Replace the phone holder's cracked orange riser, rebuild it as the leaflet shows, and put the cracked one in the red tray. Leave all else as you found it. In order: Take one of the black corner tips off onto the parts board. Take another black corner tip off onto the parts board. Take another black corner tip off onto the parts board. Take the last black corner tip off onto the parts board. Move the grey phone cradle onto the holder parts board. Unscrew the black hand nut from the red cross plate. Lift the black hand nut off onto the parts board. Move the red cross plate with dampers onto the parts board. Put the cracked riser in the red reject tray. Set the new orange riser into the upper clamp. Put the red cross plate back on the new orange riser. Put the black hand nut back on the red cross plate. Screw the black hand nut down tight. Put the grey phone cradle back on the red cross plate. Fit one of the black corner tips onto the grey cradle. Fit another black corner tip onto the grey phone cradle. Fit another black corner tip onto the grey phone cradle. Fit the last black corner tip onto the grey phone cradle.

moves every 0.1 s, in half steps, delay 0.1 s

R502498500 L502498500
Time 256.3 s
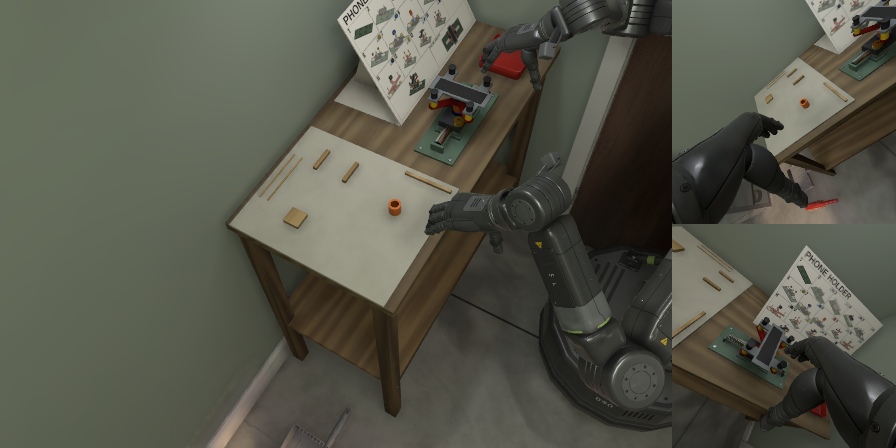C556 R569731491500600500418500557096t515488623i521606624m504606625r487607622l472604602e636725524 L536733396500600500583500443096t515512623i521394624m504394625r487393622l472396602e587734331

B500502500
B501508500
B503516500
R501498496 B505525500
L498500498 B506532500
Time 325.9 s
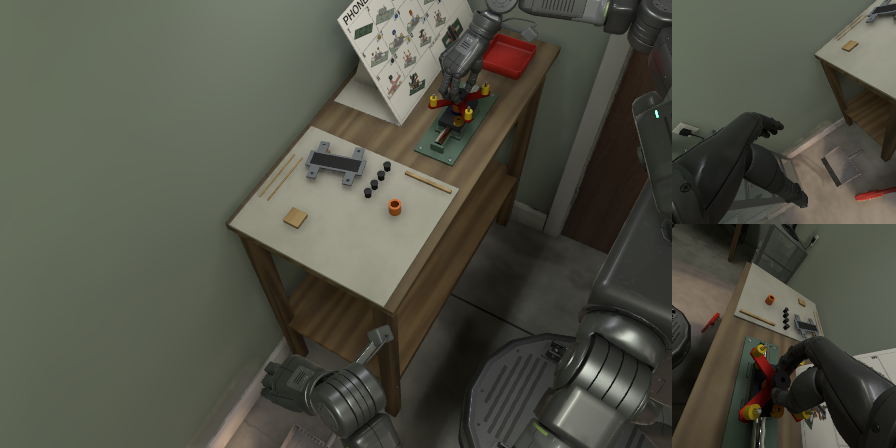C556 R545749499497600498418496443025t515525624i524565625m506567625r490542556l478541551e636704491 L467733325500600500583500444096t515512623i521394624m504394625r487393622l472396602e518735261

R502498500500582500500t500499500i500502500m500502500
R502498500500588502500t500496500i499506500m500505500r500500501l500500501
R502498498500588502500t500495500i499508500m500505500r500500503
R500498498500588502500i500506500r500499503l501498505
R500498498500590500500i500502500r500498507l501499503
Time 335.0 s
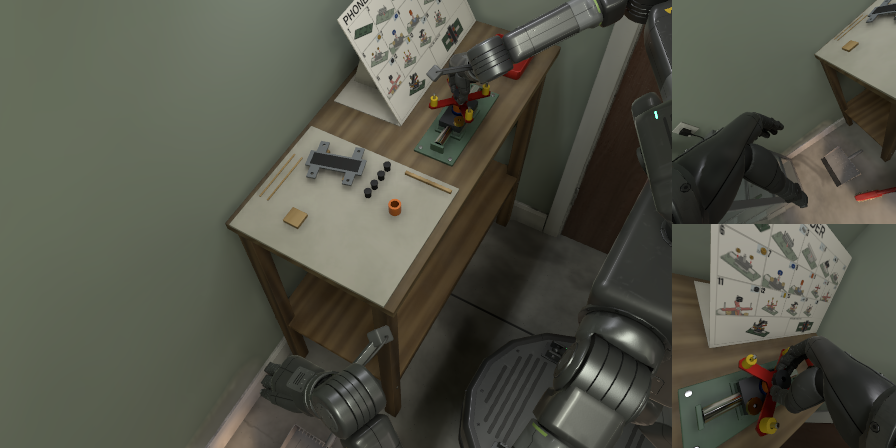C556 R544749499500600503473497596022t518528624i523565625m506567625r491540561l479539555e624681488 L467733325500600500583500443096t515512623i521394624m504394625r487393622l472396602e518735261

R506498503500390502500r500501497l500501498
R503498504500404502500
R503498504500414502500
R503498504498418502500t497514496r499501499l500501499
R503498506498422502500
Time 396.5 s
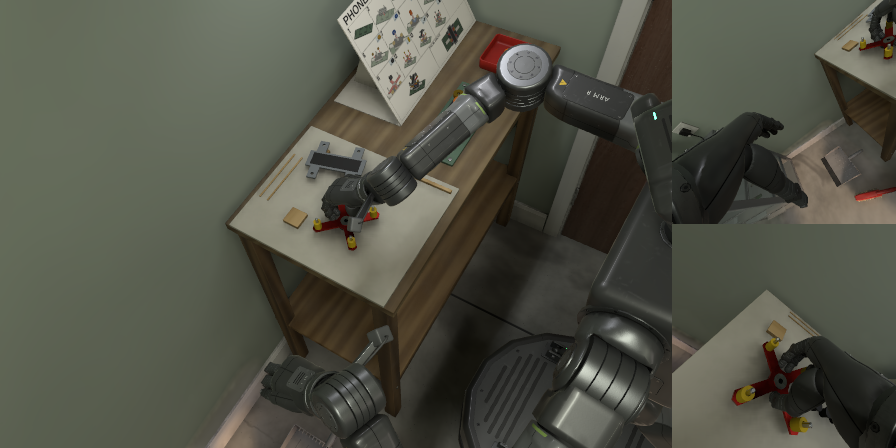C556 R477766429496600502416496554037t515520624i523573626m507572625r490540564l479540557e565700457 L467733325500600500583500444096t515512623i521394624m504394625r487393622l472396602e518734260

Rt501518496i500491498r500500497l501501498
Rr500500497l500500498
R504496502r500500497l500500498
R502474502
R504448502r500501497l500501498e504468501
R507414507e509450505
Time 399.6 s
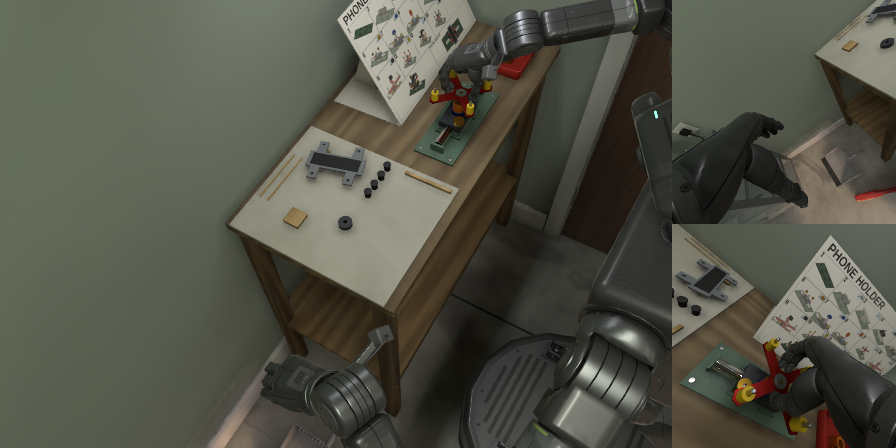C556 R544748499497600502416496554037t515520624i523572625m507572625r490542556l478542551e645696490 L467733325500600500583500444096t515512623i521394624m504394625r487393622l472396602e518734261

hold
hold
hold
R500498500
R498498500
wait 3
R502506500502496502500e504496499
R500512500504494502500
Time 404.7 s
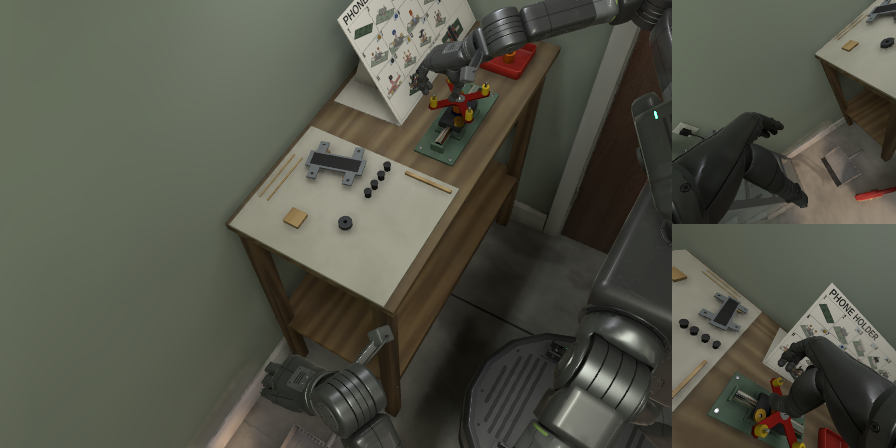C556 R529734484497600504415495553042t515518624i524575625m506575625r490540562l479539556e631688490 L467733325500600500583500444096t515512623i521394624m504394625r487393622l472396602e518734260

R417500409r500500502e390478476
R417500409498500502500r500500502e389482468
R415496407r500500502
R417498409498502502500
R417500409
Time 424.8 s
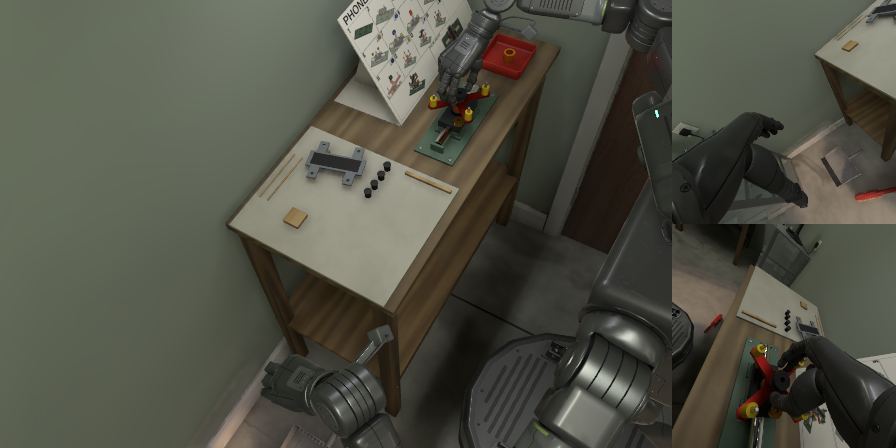C556 R544749499497600498422496437039t514520624i523573626m506574625r490540566l478539559e634703491 L467733325500600500583500444096t515512623i521394624m504394625r487393622l472396602e518734260

hold
hold
Rt501505500i500495500m500495500
R500498500500504500500t501510500i500489500m500489500
R500498500500522500500t500511500i500489500m500488500
R502498500500542500500t500506500i500494500m500495500
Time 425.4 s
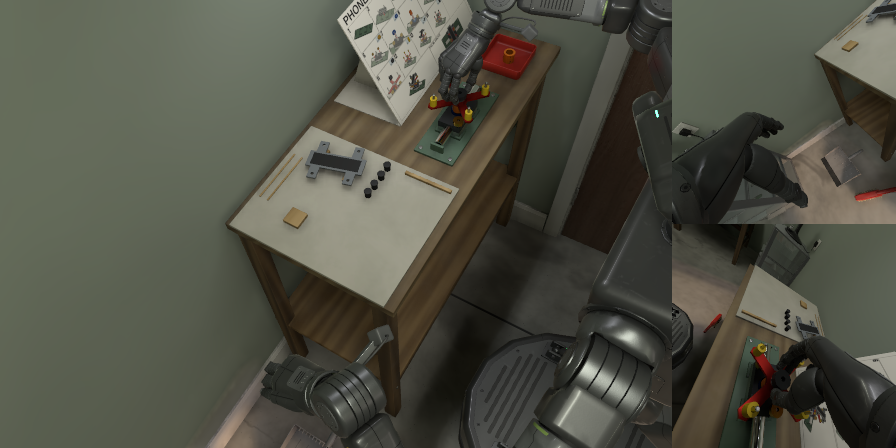C556 R544749499497600498421496439026t515526624i524566626m506567626r490540566l478539559e635704491 L467733325500600500583500444096t515512623i521394624m504394625r487393622l472396602e518734260

R504498501500564500500t500503499i500498499m500499499
R502498500500580500500t502510497i499496498m500496497r500500498l500501498
R502498500500588500500t502516495i499492497m500492496r500500497l501500497
R502498498500588502500m500491496r500500497l501501497e535484494
R500496498500586502500t502516496i498490498m500490497r500500497l501501498
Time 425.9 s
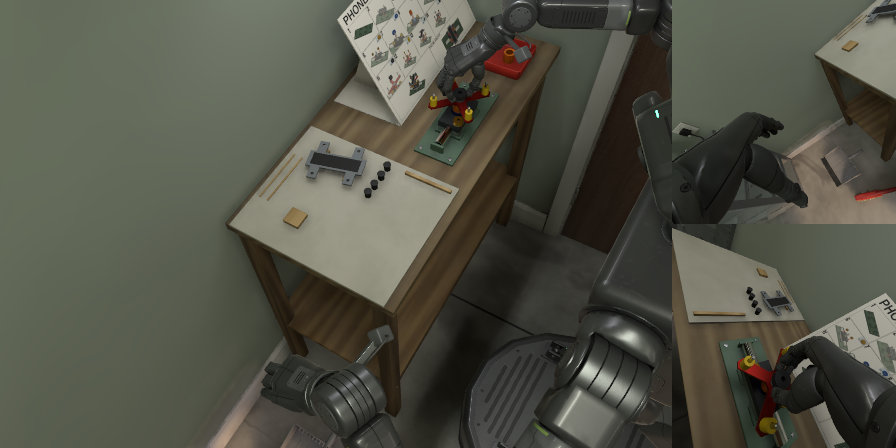C556 R545749499497600500400497493023t515527624i524565625m506567625r490540563l479539557e645702490 L467733325500600500583500444096t515512623i521394624m504394625r487393622l472396602e518734260

R500496498500586500500r500500497l501501498
R500496500500590500500r500500497l500500498
R500498500500598500500t503516495i499491497r500500497l500500498
R500498500500606500500
R500498500500618500500r500501498l500501498
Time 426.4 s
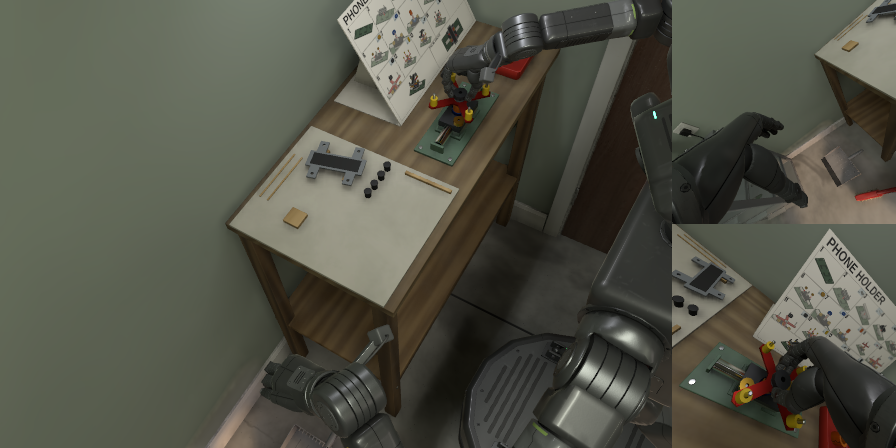C556 R544749499497600502423497564023t515527624i524564626m507566626r490540559l479540554e645700490 L467733325500600500583500444096t515512623i521394624m504394625r487393622l472396602e518734260

R500498500500628500500
R500498500500634498500e372490496
R500498500500632498500r499501499l500501499
R500498498501632496500e370468473
R502500498499632496500e380444463
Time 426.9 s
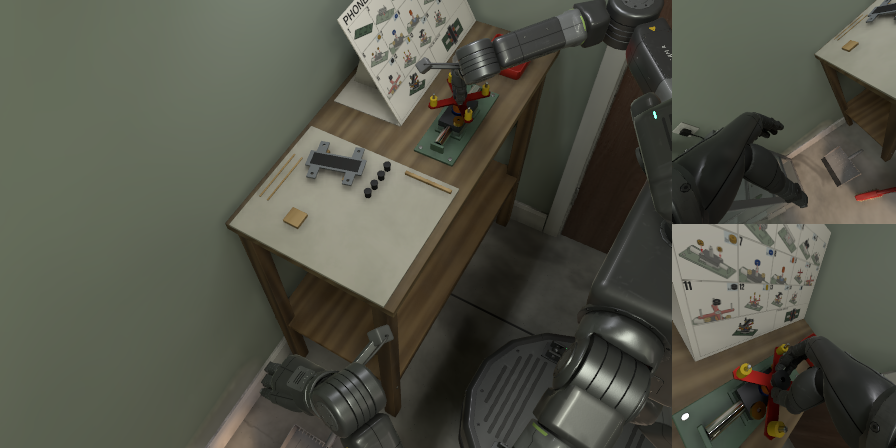C556 R544750499499600503518497598023t515527624i524564625m507566625r490541557l478542552e620698490 L467733325500600500583500444096t515512623i521394624m504394625r487393622l472396602e518734260

R502498498499632496500i498492498r500501499e387428451
R502498498500620498500e402438449
R502496498500592498500e431454457
R502496498500558500500
R502496498500528500500e480488485
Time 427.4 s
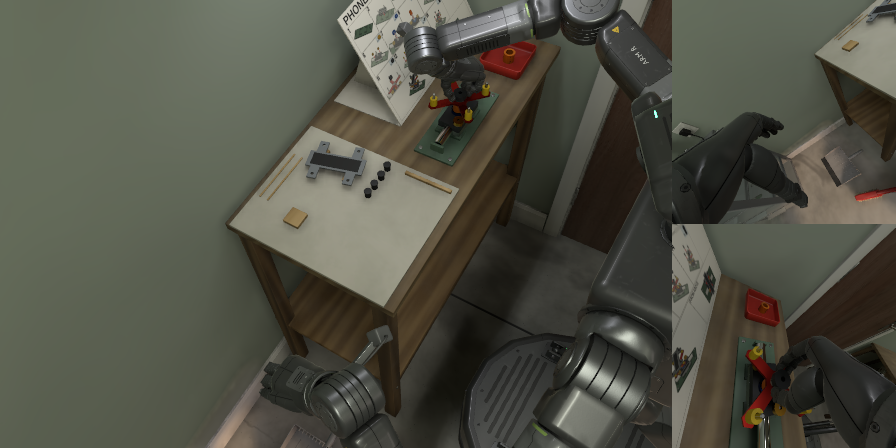C556 R544749499504600502590496543023t516527624i524564626m507566625r490542556l478542551e596685481 L466733325500600500582500443096t515512623i521394624m504394625r487393622l472396602e518734261

hold
hold
hold
Rt501513497i499493498m499493497
R502498500500496500500t500505499i500497499m500497499
R502498500500480500500t500499500i500501500m500501500
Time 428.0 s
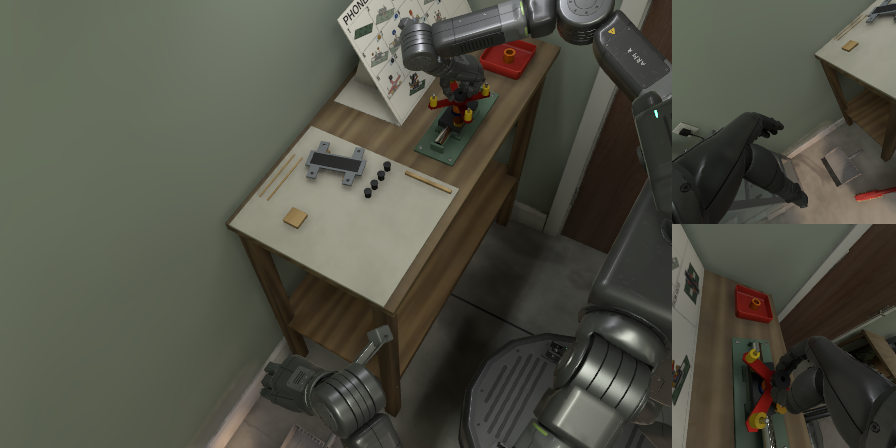C556 R544749499504600502593496537023t516527624i524564626m506566626r490542556l478542551e593683479 L467733325500600500583500443096t515512623i521394624m504394625r487393622l472396602e518734261

R502498500500456500500t500499500
R502498500498420502500t500498500i500502500m500502500
R504498501498392500500t500498500i500502500m500502500
R504498501500374500500t499495500i500506500m500506500r500500501l500500501e591474528
R504498499500370500500t499494500i500507500m500506500r500500503l500498503
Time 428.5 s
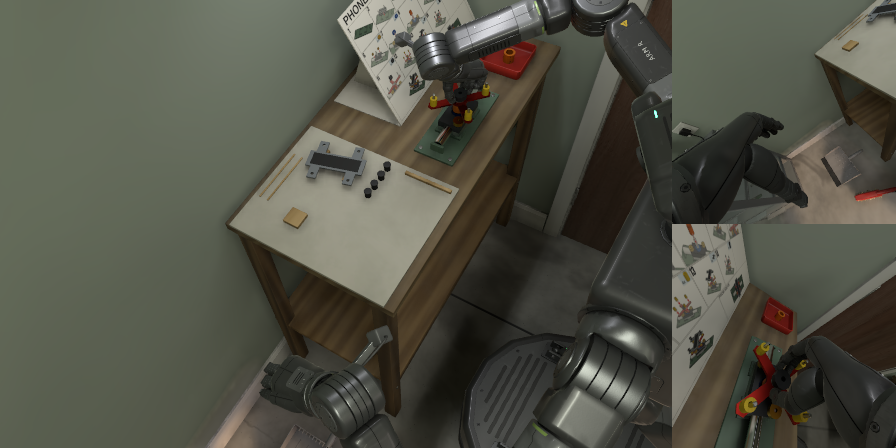C556 R544749499503600502566496575029t516524624i524567626m506568626r490542556l478542551e601680482 L466733325500600500583500444096t515512623i521394624m504394625r487393622l472396602e518734261

R502498498500370502500t499496500r500499503l501497504e621512534
R502498498500370502500t499499500r500498506l500499504
R504498501500372502500l500500503
R504498501500376500500r500499505l500500503e622536511
R504496502500388502500r500500502
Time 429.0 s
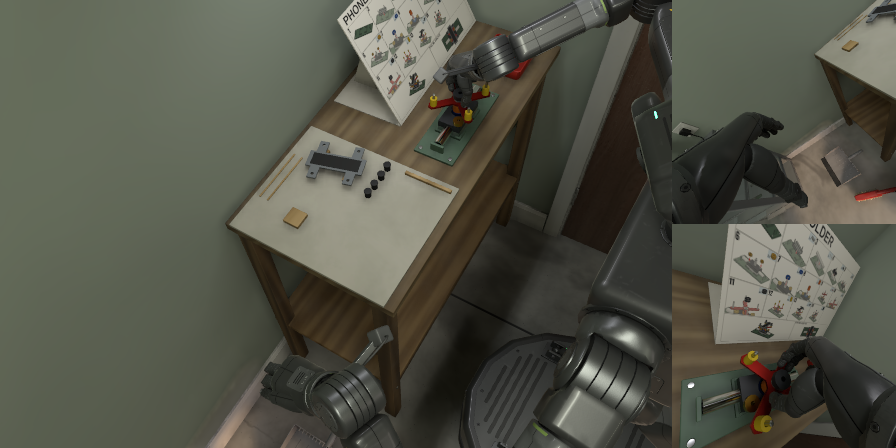C556 R544750499499600503463497593040t515519624i524574626m506574626r490540563l478540556e630683489 L467733325500600500583500444096t515512623i521394624m504394625r487393622l472396602e518734261

R502498502500402502500r500500502
R502498502500414502500l501500501e549522498
R502500502498420500500
R501498504498422502500
R501498504498424502500e503534506
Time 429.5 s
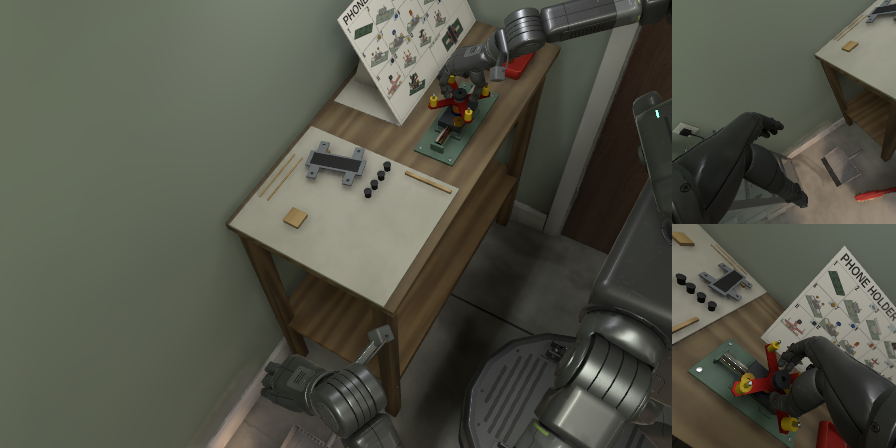C556 R545749498497600502407497536040t515519624i524574626m506574626r490540566l479540559e646689489 L467733325500600500583500444096t515512623i521394624m504394625r487393622l472396602e518734261

R499498504500420502500l500499501e493548509 Le498498500
R502500502500416500500e472556511
R500498500500412500500e456554511
R500498500500416502500e446550509
R500498498500428502500
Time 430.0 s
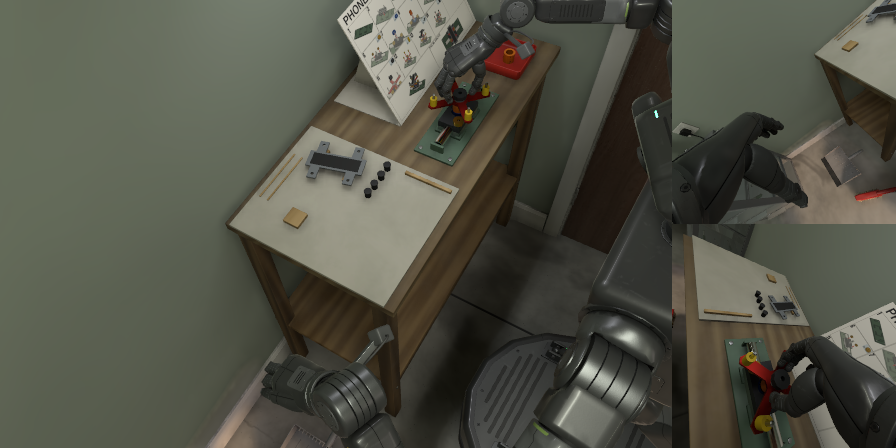C556 R545749499497600499405497470040t515519624i524574626m506574626r490540566l479539560e643699491 L467733325500600500583500444096t515512623i521394624m504394625r487393622l472396602e518734260

R502500500500450500500
R500498500500474500500
R502498500
hold
hold
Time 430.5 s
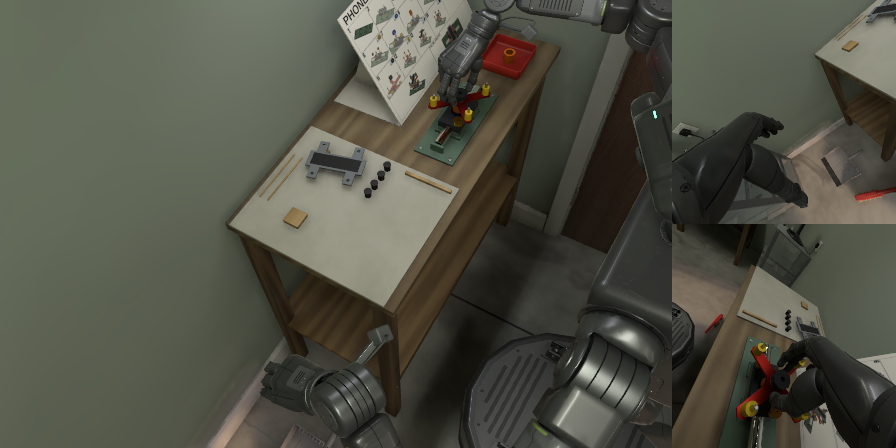C556 R544749499497600497423496437040t515519624i524574626m506574626r490540566l479539560e634704492 L467733325500600500583500444096t515512623i521394624m504394625r487393622l472396602e518734260

R502498500500502500500t500502500i500496499m500496499
R502500500500506500500t500508500i500490499m500491499
R500500500500522500500t500511500i500488500m500488500
R500498498500542500500t500511500i500496500m500495500
R502498498502564500500t500500499m499500500
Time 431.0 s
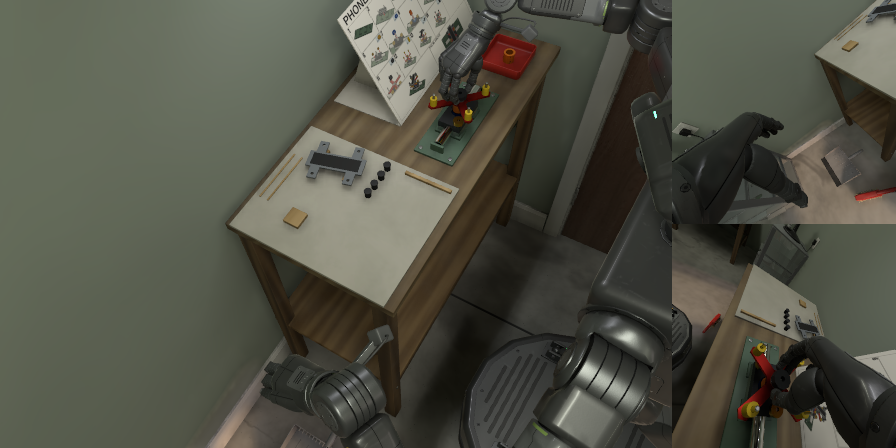C556 R544749499497600497419496441026t515525624i524566625m507566625r490540566l479539560e636704491 L467733325500600500583500444096t515512623i521394624m504394625r487393622l472396602e518734260

R502498498502580500500t502507498i499498499m500498498r500500499l500501499
R502498500500586500500t503512496i498493498m500493497r500500497l501500497
R500496500500588502500t502516496i498491498m500490496l501500497
R500496500500588502500r500500497l501500497
R500496500500586502500r500500497l501500497
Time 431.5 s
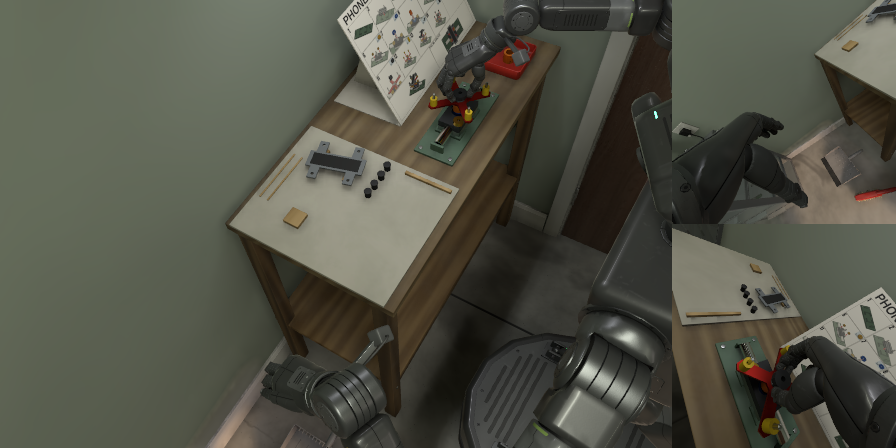C556 R545750499497600500400497500023t515527624i524565625m507566625r490540563l479539557e647702490 L467733325500600500583500444096t515512623i521394624m504394625r487393622l472396602e518734260

R500496500500590500500r500500497
R500496500500596500500r500500497l500500498
R500496500500606500500r500501497l500500498
R500498500500618500500e410486507
R500498502502628500500r500501498l500501498
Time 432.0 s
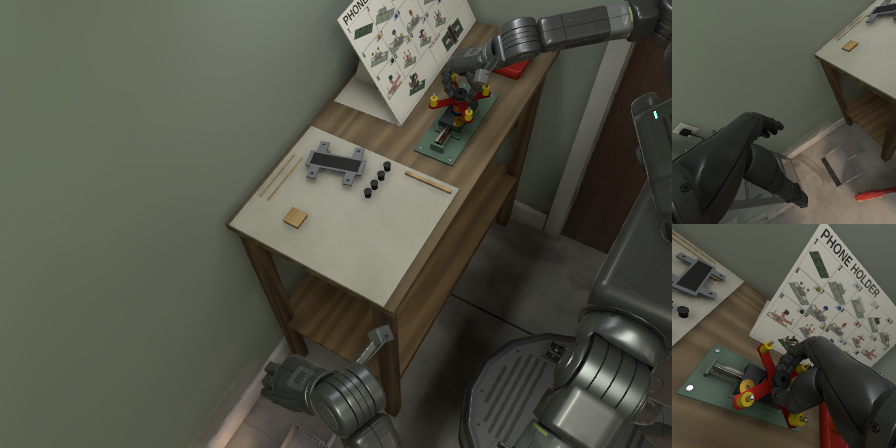C556 R545750499498600502429497570023t515527624i524564625m507566625r490540559l479539553e642701491 L467733325500600500583500444096t515512623i521394624m504394625r487393622l472396602e518734260

R500496502502634500500
R500498500500632498500e369488485
R502498498498632498500r499501499l500501499e372460474
R502498498498632498500e380436463
R504498499501634496500e385428451
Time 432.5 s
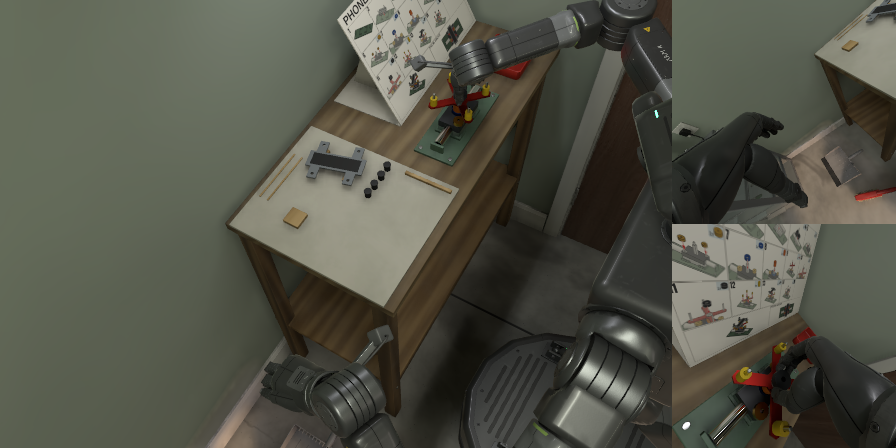C556 R544750499500600503528497596023t515527624i524564625m507566625r490541557l479540551e614696489 L467733325500600500582500443096t515512623i521394624m504394625r487393622l472396602e518734260

R504496499501620496500r500502499l500501500e400434447
R502496498500592498500e429456457
R502496500500558500500
R504496501500528502500
Rt501510498i499495498m499493498
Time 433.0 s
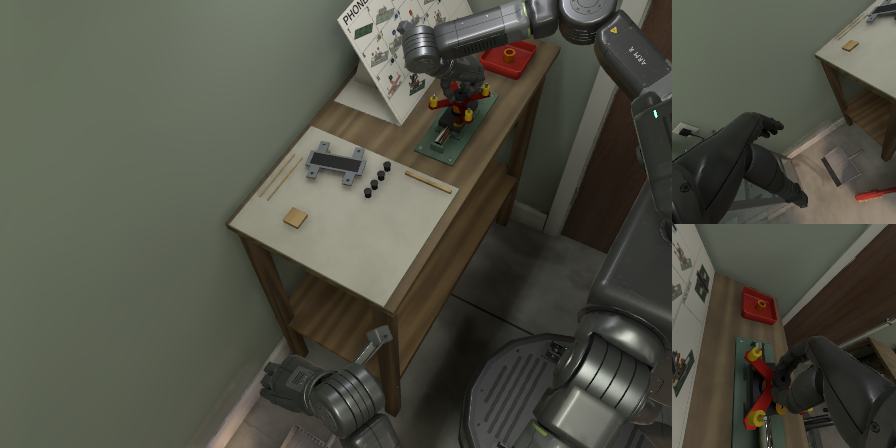C556 R544750499504600502591496540023t515527624i524564625m507566625r490543556l478542551e594684479 L466733325500600500582500443096t515512623i521394624m504394625r487393622l472396602e518734261

hold
hold
Rm500494498
hold
R502494498
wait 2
Rt500512497i499494499m500492497
Rt500514496i499493498
Rt500516496i499492498m500491496
Rt500509498i500496499m500495498
Rt500501500i499500500m500499500
R502494500500490500500t500499500i500501500m500501500
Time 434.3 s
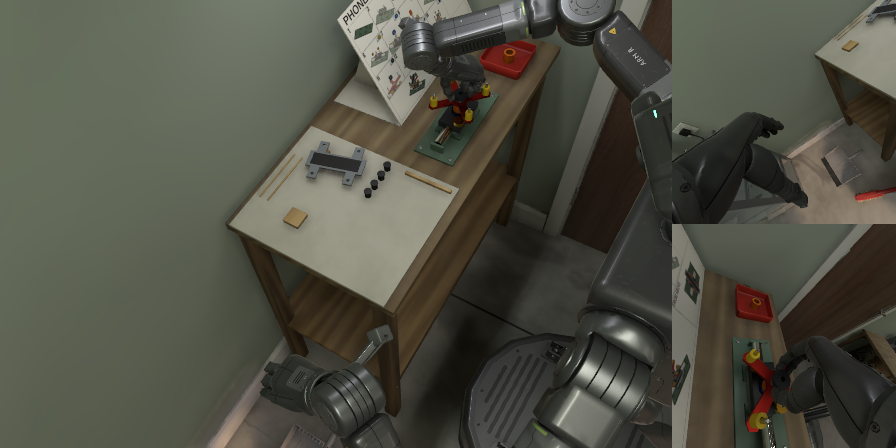C556 R544749499503600501593496537024t515527624i524565625m507566626r490543556l478542551e594685479 L467733325500600500583500444096t515512623i521394624m504394625r487393622l472396602e518734261

R502496500500472500500t500498500i500502500m500502500
R502498500500442500500t500498500i500502500m500502500
R504498501500408500500t500497500i500502500m500502500e554472517
R504498501500382500500t500495500i500506500m500506500r500499502l500499501
R504498499500372500500t500496500i500506500r500498506l501498505e595474526
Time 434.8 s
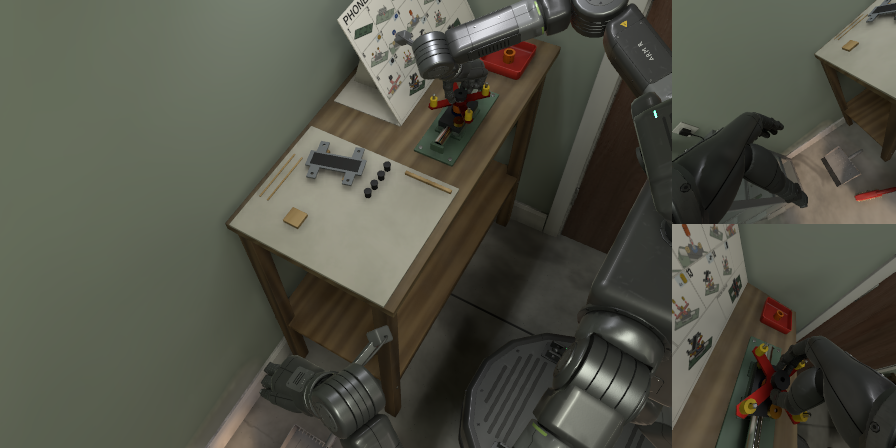C556 R544749499503600503567496574031t515523624i524568626m507570626r490543556l478542551e600682481 L466733325500600500583500444096t515512623i521394624m504394625r487393622l472396602e518734261

R504500499500370500500r500499504l500499504
R502500498500368500500m500501499r500497504l500499502e625518532
R504498501500370500500r500498504l501498503
R504498501500374502500
R504496501500382502500
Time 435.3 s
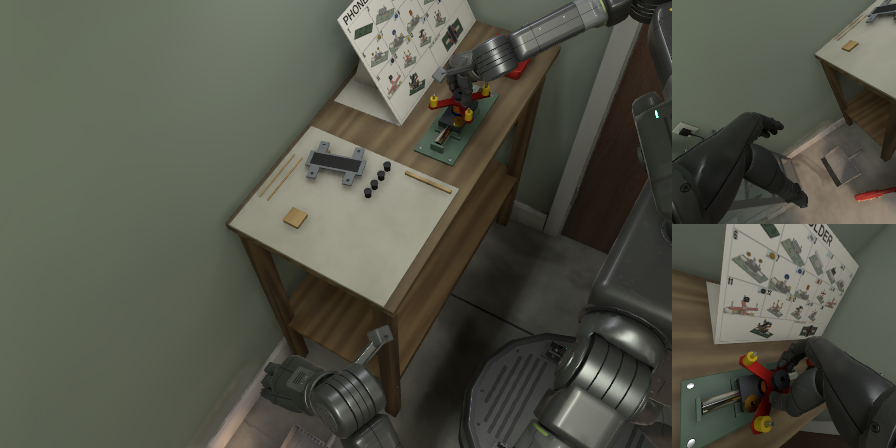C556 R544749499500600503465497594039t515520624i524574626m507574625r490539563l479538557e626682488 L467733325500600500583500444096t515512623i521394624m504394625r487393622l472396602e518734261

R502498502500396502500r500501502l500500501
R502498502500408502500e561524498
R502500502498414502500l500501501
R502498502498420502500
R501498504498424502500l500501501e512530504
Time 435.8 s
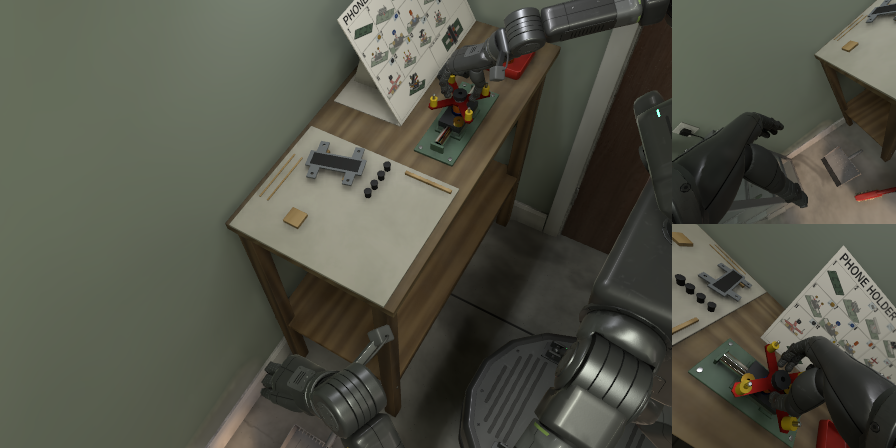C556 R545749498497600502407497536039t515520624i524574626m507574625r490540566l479539559e646689489 L467733325500600500583500444096t515512623i521394624m504394625r487393622l472396602e518734261

R499498504500424502500e497538506 Le498500500
R499500504500420500500e483550508
R500498502500414500500e466552510
R502498500500410500500e450554510
R502498500500420502500
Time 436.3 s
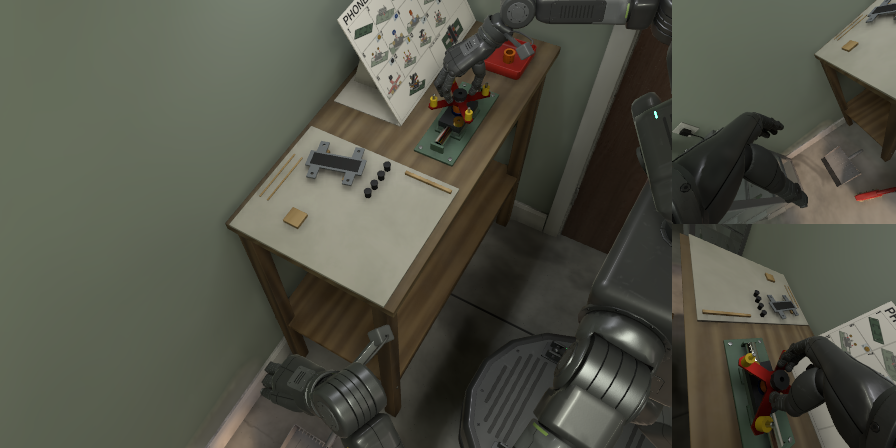C556 R545749499497600499404497471039t515520624i524574626m507574625r490540566l478539559e644698490 L467733325500600500583500444096t515512623i521394624m504394625r487393622l472396602e518734260

R500500498500436502500
R500498500500460500500
hold
R502498500
hold
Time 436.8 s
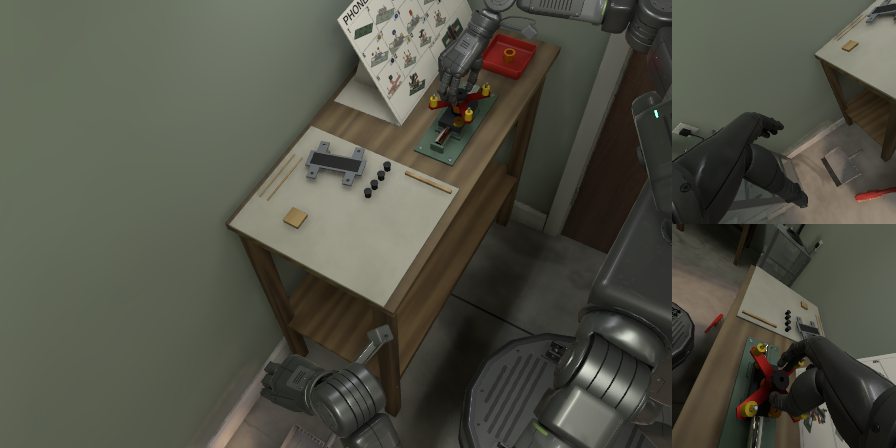C556 R545749499497600498422496437039t515520624i524574626m507574625r490540566l478539559e635703491 L467733325500600500583500443096t515512623i521394624m504394625r487393622l472396602e518734261

hold
hold
hold
R500500500
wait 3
Rt500503500i500497500m500498500
R502498500500506500500t500508500i500491500m500493500
R502498500500522500500t500512500i500488500m500489500
R502498500500542500500t500510500i500494500m500489500
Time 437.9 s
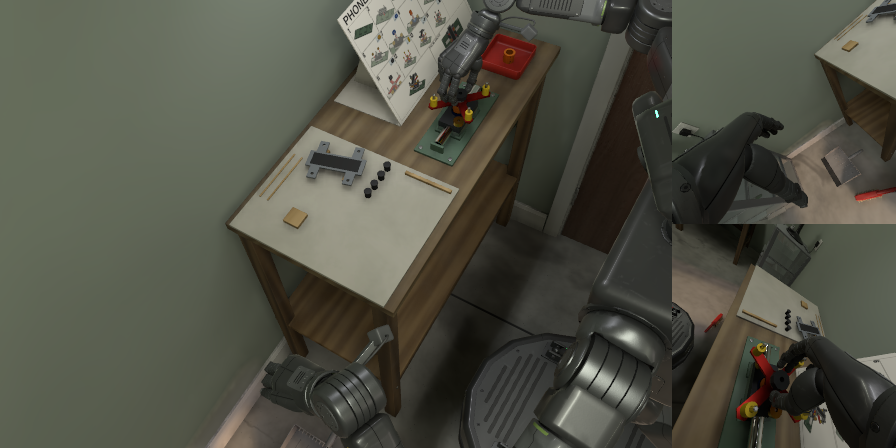C556 R544749499497600498422496438033t515523624i524570626m507571625r490540566l478539559e635703491 L467733325500600500583500444096t515512623i521394624m504394625r487393622l472396602e518734261

R502498498500564502500t500498499i500499499m500495500
R502498498500580502500t502506498i499495499m500499499
R502498498500586502500t502514496i499492498m499497497r500500498l500500498
R502498500500588500500t503520495i498490498m499493497r500500497l501500497
R500498500500588500500i498491497m499491497r500500497
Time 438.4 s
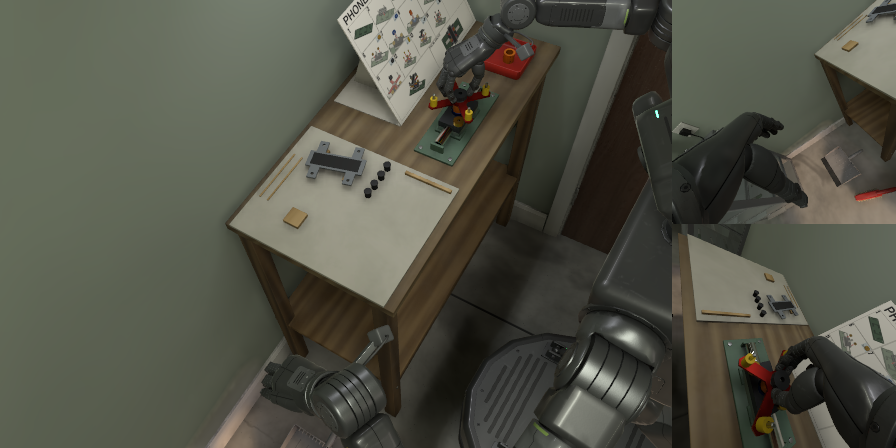C556 R544749499497600500401497486024t515526624i524564626m507566625r490540565l478539559e646702490 L467733325500600500583500444096t515512623i521394624m504394625r487393622l472396602e518734260

R500498500500590500500i498490497r500500497l501501498
R500498500500594500500r500500497l501500498
R500498500500598502500r500500497l500500498
R500498500500608500500r500500497l500500498
R500498502500620500500
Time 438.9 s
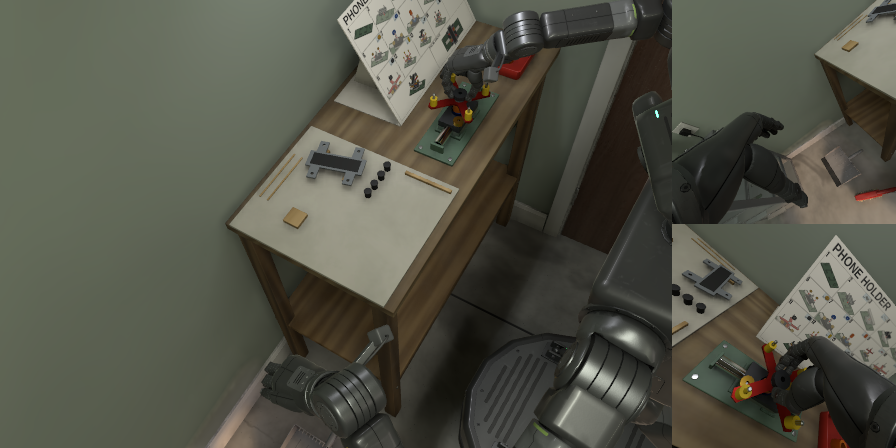C556 R544749499497600502419497558023t515527624i524564626m506566625r490540560l479540555e645701490 L467733325500600500583500444096t515512623i521394624m504394625r487393622l472396602e518734261

R500498502500628500500t502517495r500501497l500501498e385492503
R500498502502632500500
R500498500500632498500e365482483
R500498500499632496500t502518495r499501499l500501499e371456471
R502498500499632496500e380434461
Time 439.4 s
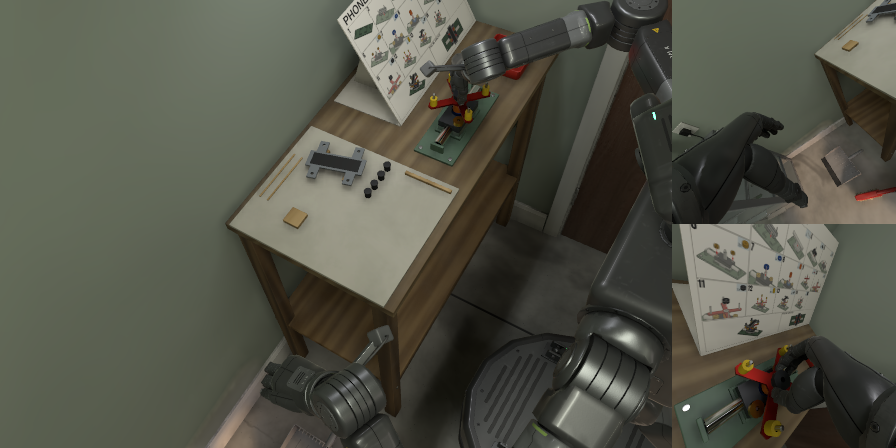C556 R544749499499600503509497600023t514527624i524563626m506565625r490541557l479541552e619699490 L467733325500600500583500444096t515512623i521394624m504394625r487393622l472396602e518734261

R504498499501632496500e387430451
R504498499500618498500t503518495r500502499e407442452
R502496498500590500500e435456459
R502496498500554500500
R502496498500526500500
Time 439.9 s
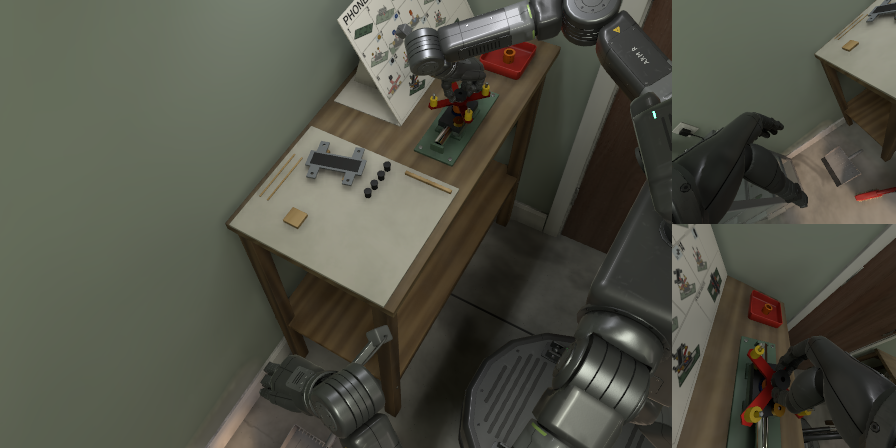C556 R544749499504600502588496547023t514527624i524564626m506566625r490543556l478542551e596685481 L466733325500600500583500444096t515512623i521394624m504394625r487393622l472396602e518734261

Rt502516496i498492498m500492497e493498495
Rt503517495i498491497m500491496
hold
Rt502513497i499493498m500493497
R502496500500498500500t500504499i500497499m500498499
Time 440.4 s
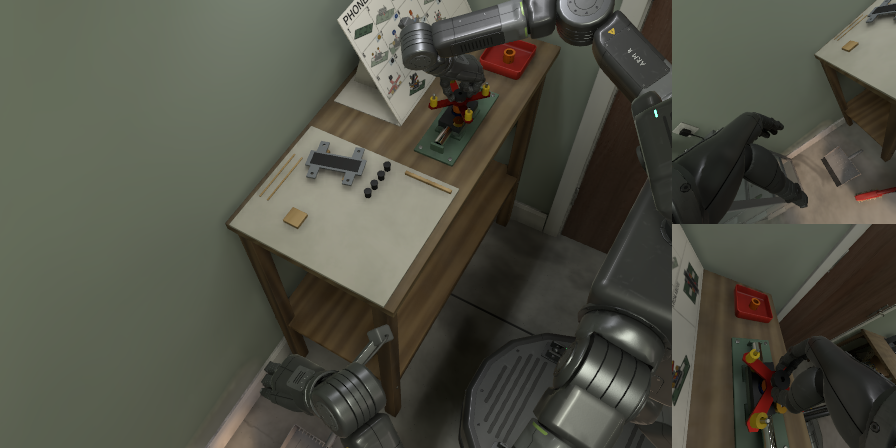C556 R544749499504600501593496536023t515527624i524564626m506565625r490543556l478542551e593684479 L467733325500600500582500443096t515512623i521394624m504394625r487393622l472396602e518734261

R502496500500494500500t499499500i500501500m500501500
R502498500500480500500t499499500m500501500
R502498500500458502500t499498500i499502500m500502500
R504498501500422502500t499498500i500502500m500502500e545472514
R504498501500392500500t500495500i500506500m500505500r500499501l500499501
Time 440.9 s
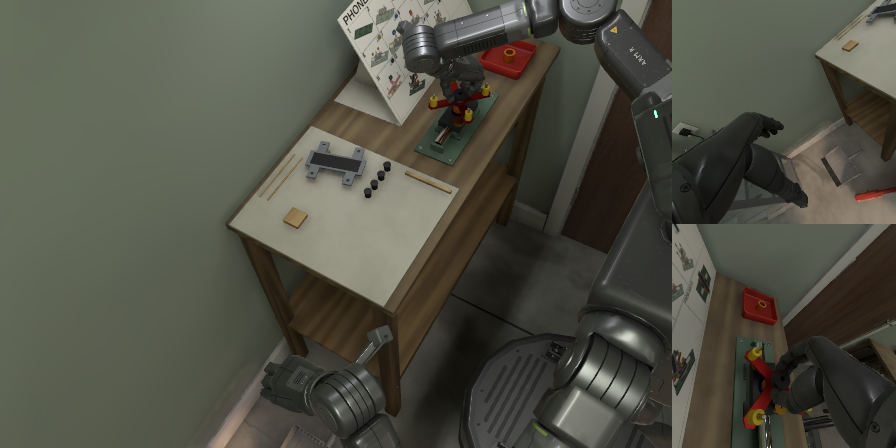C556 R544749499504600502587496548027t515525624i524567626m506568625r490543556l478542551e595683480 L467733325500600500583500444096t515512623i521394624m504394625r487393622l472396602e518734261

R504498501500374500500t500494500i500508500m500506500r500499502l500499504
R502498498500368500500t500497500i500505500m500504500r500498506l500499503
R504498499500368500500t500499500r500499504l501499505
R504498499500368500500r500499506l501499504
R504498501500372500500r500499505l501499504
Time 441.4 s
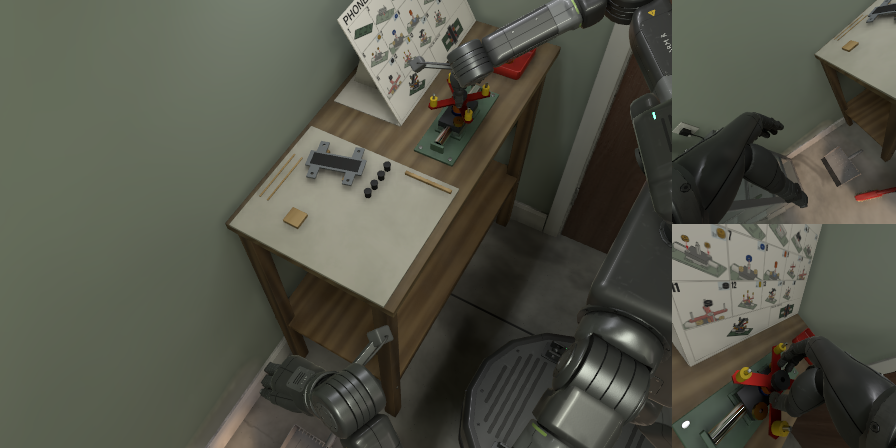C556 R544749499501600504506496600039t514520624i524574626m506574626r490541561l478540555e617679486 L467733325500600500583500444096t515512623i521394624m504394625r487393622l472396602e518734261

R504498502500376502500r500499503l500500502
R504498502500390502500r500500502l500500501
R502498502500402502500e573526499
R502498502498412502500
R502498502498418502500
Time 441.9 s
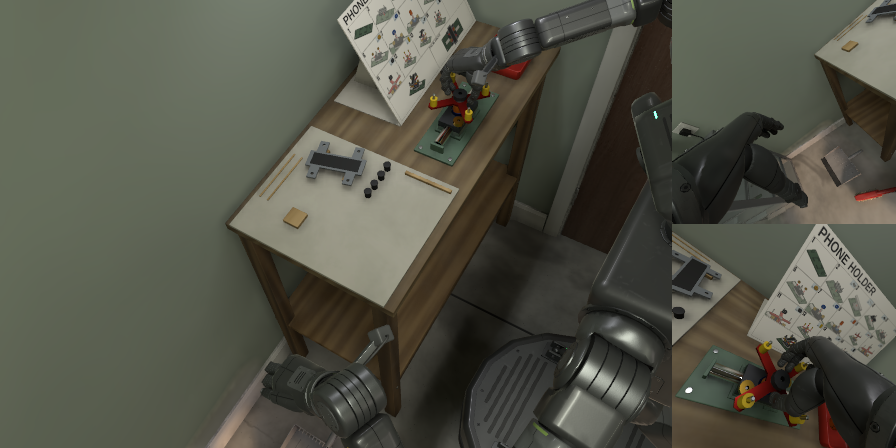C556 R545749498498600503420497560040t514519624i524574626m506574626r490540566l479539559e643687489 L467733325500600500583500444096t515512623i521394624m504394625r487393622l472396602e518734261

R501500504498424502500
R499498504500424502500e503534506
R499498504500422500500e491548509 Le500500500
R502500502500416500500e472556511
R502500502498412500500e456556511
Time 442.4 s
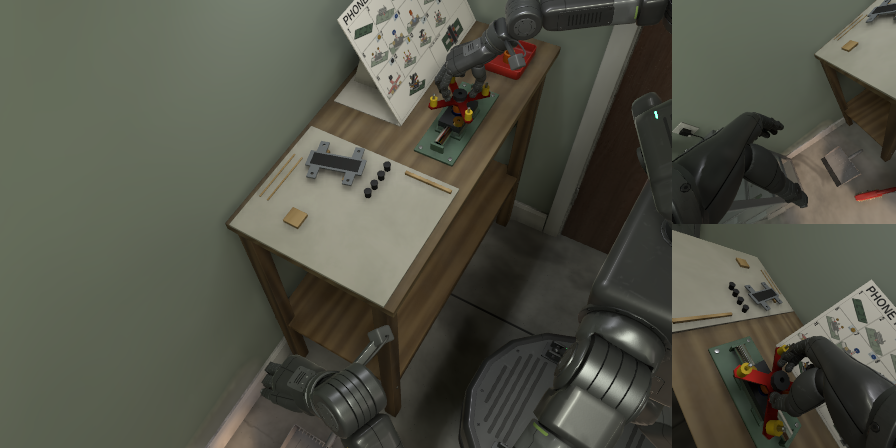C556 R544749499497600501400497498039t514520624i524574626m506574626r490540566l479539559e646694490 L467733325500600500583500444096t515512623i521394624m504394625r487393622l472396602e518734261

R500500500498416502500e444552509
R500500500500428502500
R500498500500450502500
R502498498500474500500
hold
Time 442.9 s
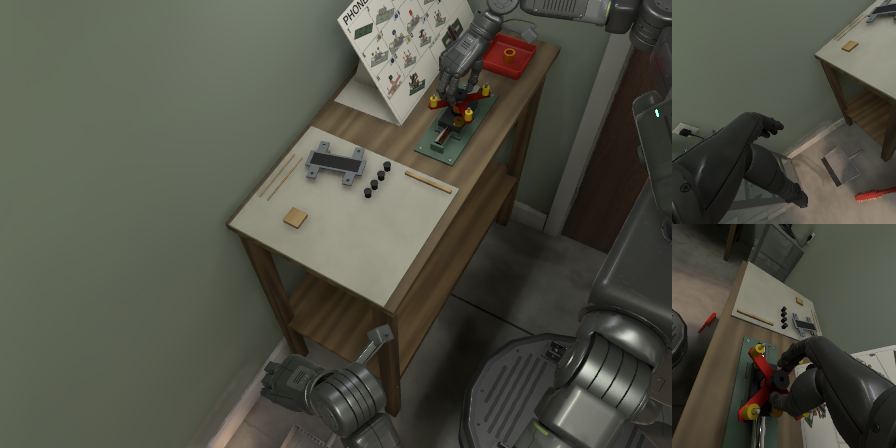C556 R544749499496600497420496440039t514520624i524574626m506574626r490540566l479539559e636704491 L467733326500600500583500443096t515512623i521394624m504394625r487393622l472396602e518734261

hold
hold
R500498500t501503500i500495500m500497500
R500498500502506500500t501509500i500489500m500491500
R500498500500522500500t500512500m500488500
R502498500500542500500t500507500i500492499m500494500
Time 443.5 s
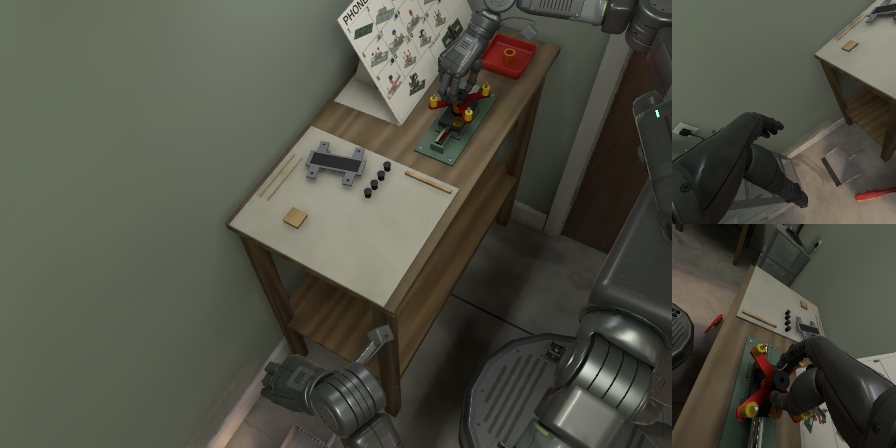C556 R544749499497600498422496438031t515523624i524569626m506570626r490540566l479539559e635704491 L467733325500600500583500444096t515512623i521394624m504394625r487393622l472396602e518734261

R502498498500564500500t500502499i500496499m500499499
R502498498502580500500t502508498i499494498m500497498r500500499
R502498498500588502500t503515496i498492497m500493497r500500497l500500497
R502498500500586502500t504519495i498490497m500491497l501500497
R500496500500584502500r500500497
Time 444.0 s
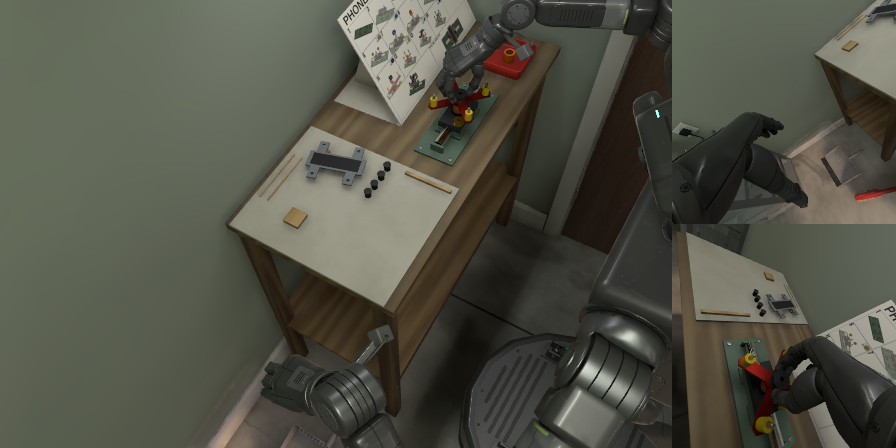C556 R544749499497600500401497487024t513525624i524564626m506565625r490540565l478539558e646702490 L467733325500600500583500444096t515512623i521394624m504394625r487393622l472396602e518734261

R500498498500586500500r500500497l501501498
R500498498500590500500i498489497l501501498
R500498498500598500500r500500497l500500498
R500498498500606500500t505518495l500500498e436492508
R498498500500618500500r500501497l500500498
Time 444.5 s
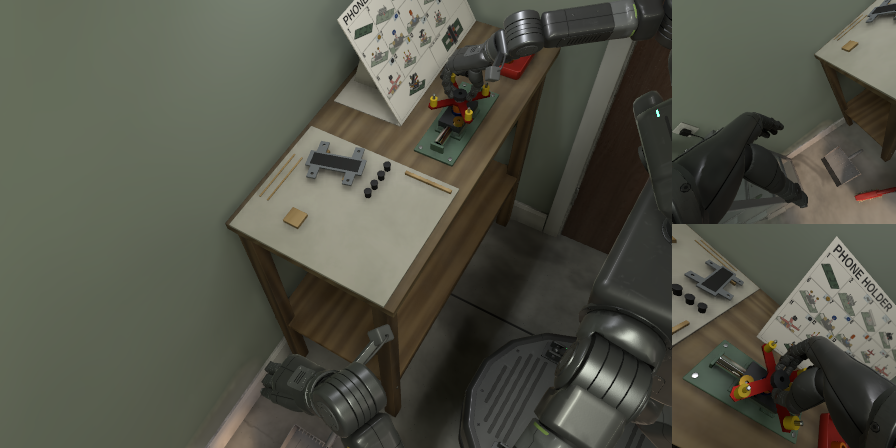C556 R545750499497600501418497557023t514526624i524564626m507565625r490540560l479540554e645701490 L467733325500600500583500444096t515512623i521394624m504394625r487393622l472396602e518734261

R498498500502626498500e383484503
R498496500502632498500r500501498l500501498
R498498500500634498500e365486485
R500500500500634498500m499493497r499501499e370464473
R500498500501632496500e374434460
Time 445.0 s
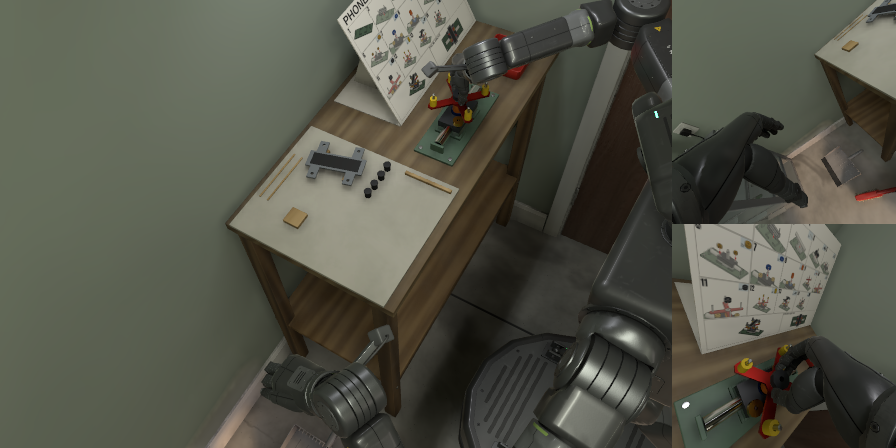C556 R544750499499600503507497600023t515526624i524564626m507564625r490541557l479541551e620699490 L467733325500600500583500444096t515512623i521394624m504394625r487393622l472396602e518734261

R500498500501632496500e382424449
R502498500500620498500r500501499l500501500e404438449
R502496500500594498500e431462459
R502496502498558500500
R502496502498528500500
